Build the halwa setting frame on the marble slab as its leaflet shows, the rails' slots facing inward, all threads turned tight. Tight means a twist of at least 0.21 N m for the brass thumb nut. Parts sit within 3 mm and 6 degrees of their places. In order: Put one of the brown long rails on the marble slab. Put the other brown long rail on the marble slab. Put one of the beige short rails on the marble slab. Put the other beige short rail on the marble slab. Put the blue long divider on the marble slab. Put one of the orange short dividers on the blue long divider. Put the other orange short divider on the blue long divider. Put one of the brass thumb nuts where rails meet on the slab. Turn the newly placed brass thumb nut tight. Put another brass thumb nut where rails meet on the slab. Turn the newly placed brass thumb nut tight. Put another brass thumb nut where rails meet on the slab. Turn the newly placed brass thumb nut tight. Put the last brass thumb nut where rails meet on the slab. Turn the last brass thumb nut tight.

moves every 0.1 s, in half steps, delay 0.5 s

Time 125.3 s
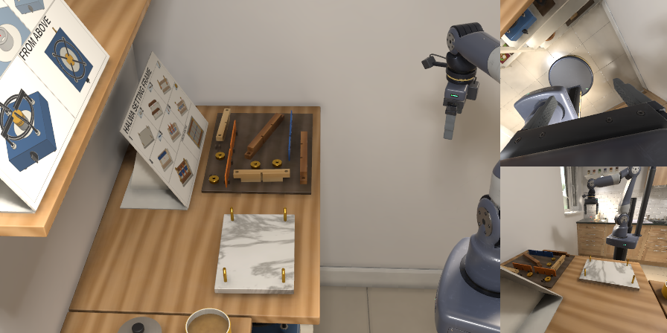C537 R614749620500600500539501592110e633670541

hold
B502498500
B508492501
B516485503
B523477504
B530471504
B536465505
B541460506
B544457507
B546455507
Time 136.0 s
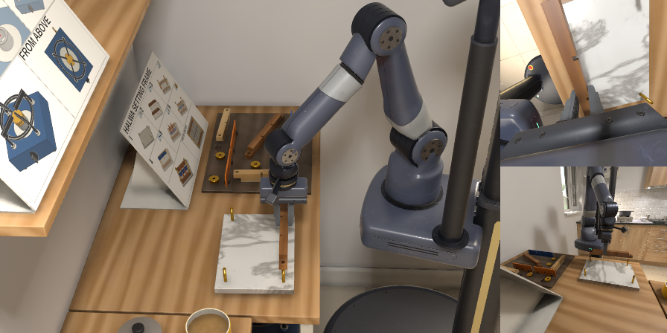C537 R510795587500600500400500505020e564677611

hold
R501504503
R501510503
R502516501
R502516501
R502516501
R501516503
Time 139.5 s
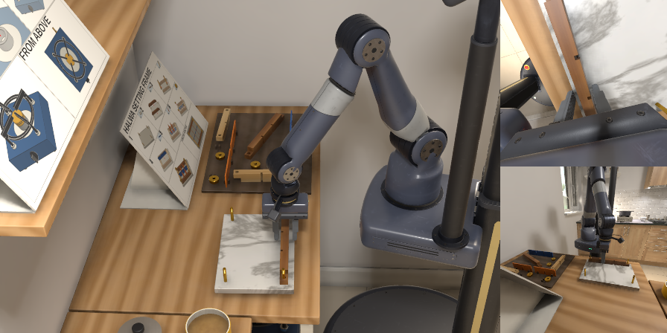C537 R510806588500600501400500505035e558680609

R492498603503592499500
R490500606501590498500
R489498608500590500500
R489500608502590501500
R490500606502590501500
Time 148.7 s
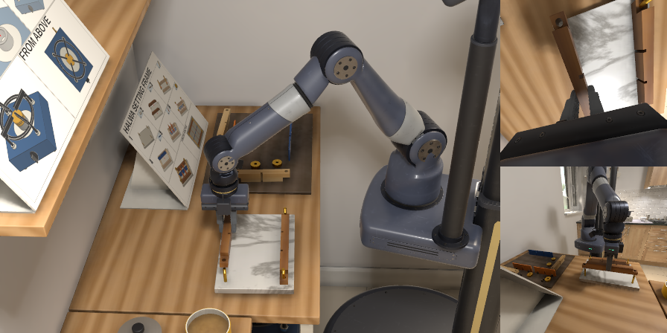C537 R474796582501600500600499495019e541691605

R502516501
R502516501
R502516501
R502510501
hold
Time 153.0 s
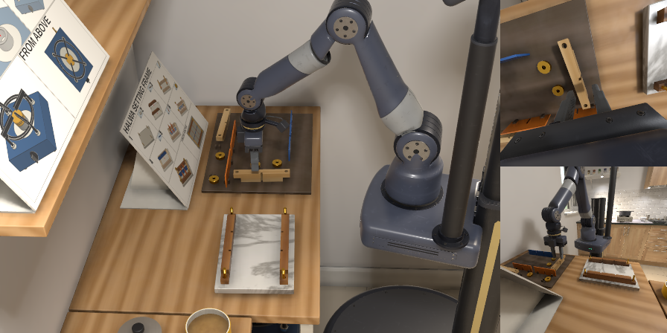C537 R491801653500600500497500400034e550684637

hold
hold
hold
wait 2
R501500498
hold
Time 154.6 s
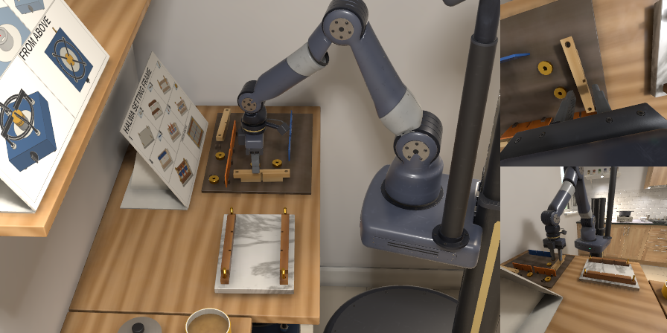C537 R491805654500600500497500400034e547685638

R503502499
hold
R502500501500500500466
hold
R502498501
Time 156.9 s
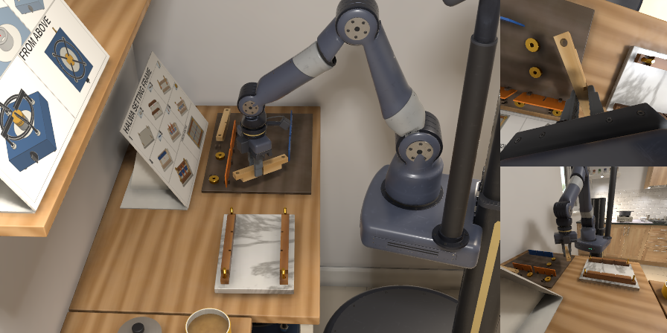C537 R492794632500600501561500420019e554680627

R503498397497408501500
R503498397498408499500
R503500397500408500500
R503500397500408500500
R504498400498410499500
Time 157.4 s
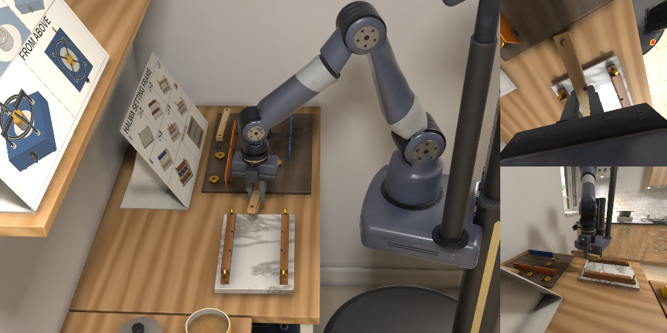C537 R492794603500600501600500496019e555680616

R504500402498410499500
R504502410498410499500
R504506421498416499500
R503510437498430499500
R504518454499460502500
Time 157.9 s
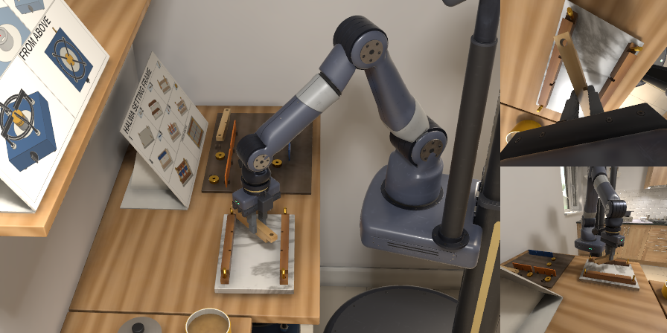C537 R493794575500600500567500574019e553683604

R504524469499486502500
R501516484
hold
hold
hold
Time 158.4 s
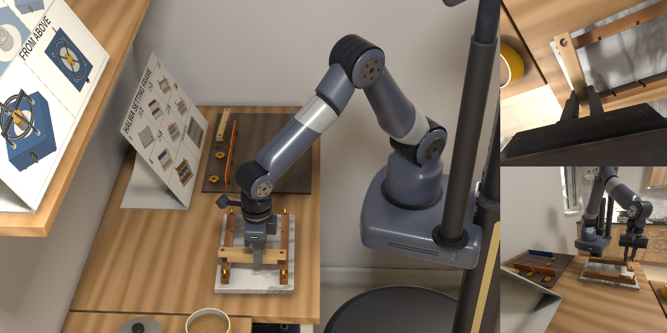C537 R494797555500600500506500600019e550689593

hold
hold
R502498504
hold
R501498503
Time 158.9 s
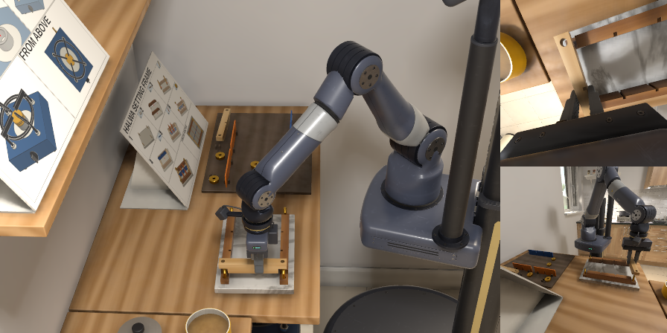C537 R494799553500600499505501600019e549690592

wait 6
R503504502
R505512503
R505518503503502499500
R503518502
R502518501507500500500
R502514501510498499500
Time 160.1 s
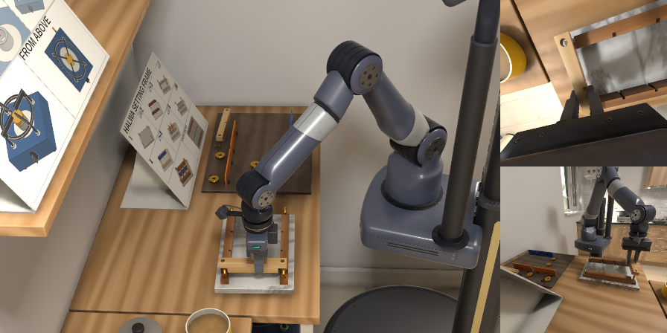C537 R494799553500600499505501600019e549690592

R504510501
R503506502502500501500
R499504502
R497502501
R500500500
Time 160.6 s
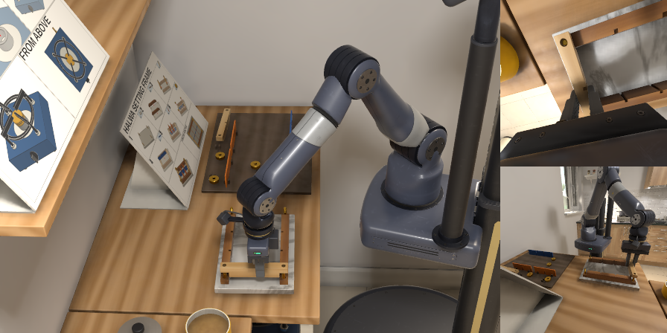C537 R494804553501600504505496600019e547693589

R506500499
R505500496498500499500
hold
R501502496496500499500
R501502496494500501500
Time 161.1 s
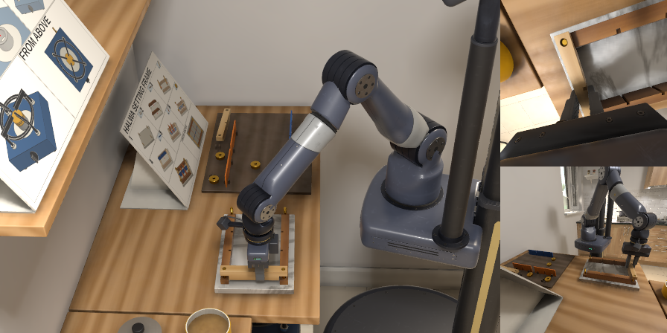C537 R494806553500600506505494600019e546694588

R501502498494500501500
R501502498494500501500
R502502501496500499500
hold
hold
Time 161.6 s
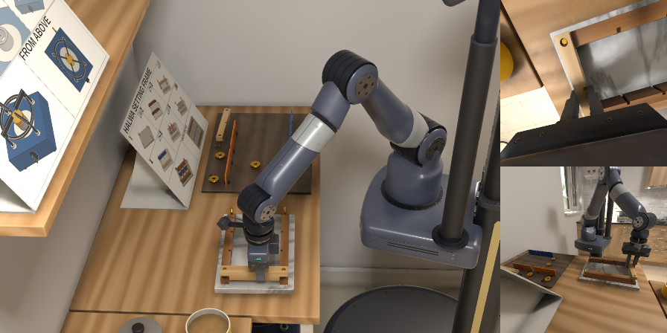C537 R494806553500600504505496600019e546693589

hold
R502504501497500501500
R502510501
R502512501497500501500
R502508501
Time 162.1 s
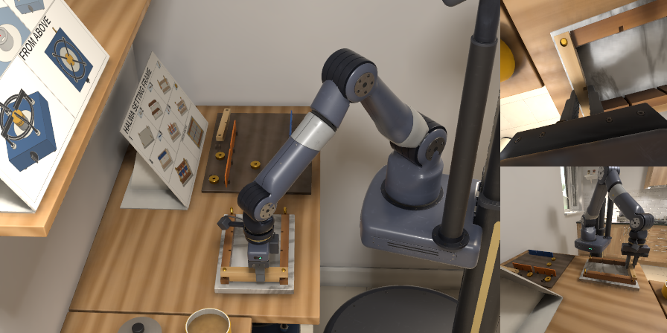C537 R494807553500600501505499600019e546693589

hold
R502500501
hold
hold
R502498501500500500515
hold
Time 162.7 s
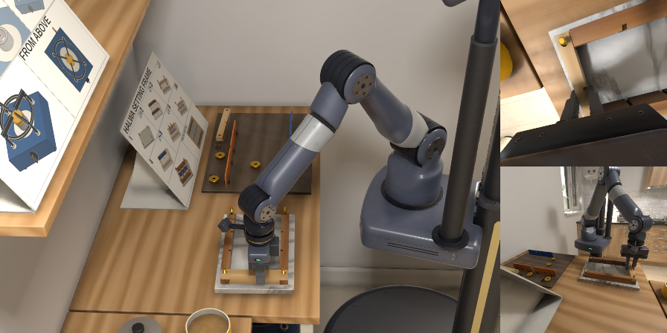C537 R494809553500600499505501600019e545694589

hold
hold
hold
hold
R502476501
R499452504
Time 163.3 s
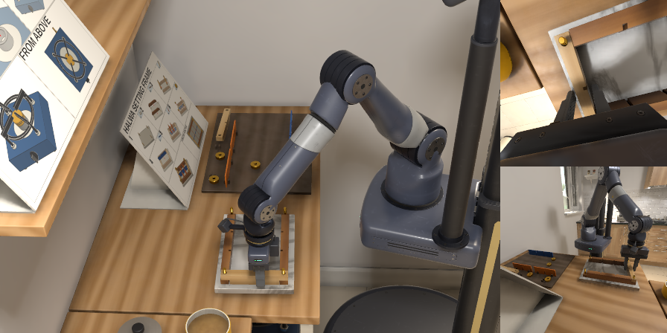C537 R494809553500600499505501600034e545694589

R497432515500498500500
R495430533500492500500
R490452570500482500500
R485482603501474498500
R482496615501472498500
R483500618500470500500
R483500618500470500500
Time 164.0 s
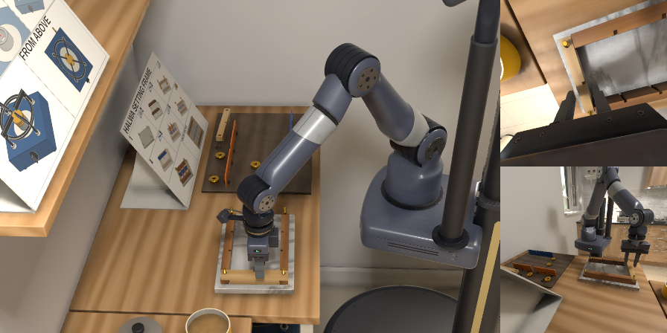C537 R494798555500600499504501600034e550688594

R483502618502470501500
R481502617502470501500
R483500618503472499500
R481500619503472499500
R483502618502470501500
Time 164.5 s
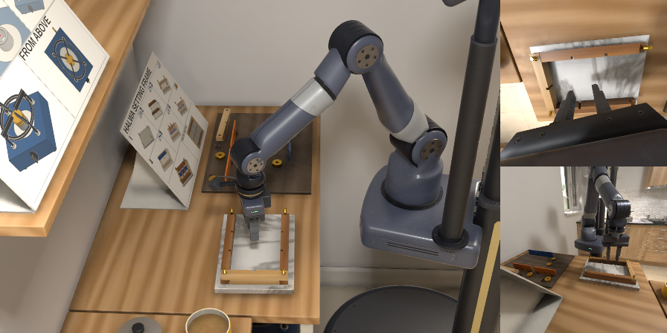C537 R489794583501600499479501598034e550683609

R483502618502470501500
R483500618502470501500
R483500618501470498500
R482502615501470498500
R481502617502470501500
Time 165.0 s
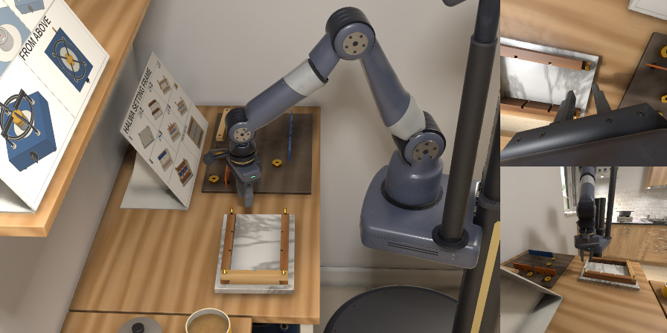C537 R484795615501600499453501588034e548683622

R483502618502472501500
R483502618502472501500
R482502615502470501500
R482500615502470501500
R482500615500470500500
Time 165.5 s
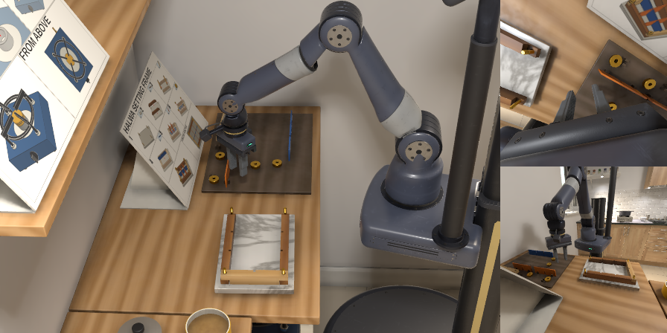C537 R478796647501600499430501571034e544687636

R481502617500470500500
R483502618503472499500
R484502616503472499500
R483504611502470501500
R485508600502470501500
